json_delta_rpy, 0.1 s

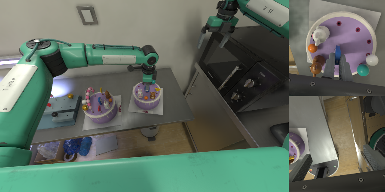R 653 -380 348, 0 1 -100, 0 -100 -1, 110. L 573 -56 146, 1 1 -100, 98 -18 0, 9. Base. Camera 131 -7 632, 61 -4 -79, -7 -100 0

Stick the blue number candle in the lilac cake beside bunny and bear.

{"left": {"position": {"x": -0.7, "y": -0.2, "z": -0.4}, "grip": 0.08}}
